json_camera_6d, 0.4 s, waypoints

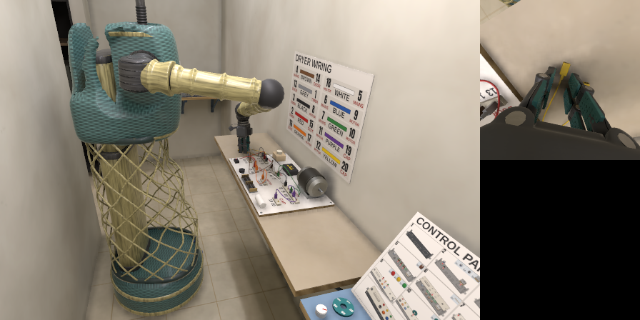R 24 -64 1744, 3 91 42, 39 -40 83, 27. Base. Camera 1589, 3 -89 -45
{"arm": {"position": [0.024, -0.064, 1.744], "rotation": [-0.919, -0.138, 0.370, 0.393, -0.400, 0.828], "gripper": 0.027}, "base": [0.000, 0.000, 0.000]}

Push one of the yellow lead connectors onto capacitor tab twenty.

{"arm": {"position": [0.024, -0.062, 1.745], "rotation": [-0.919, -0.138, 0.369, 0.393, -0.400, 0.828], "gripper": 0.017}, "base": [0.000, 0.000, 0.000]}
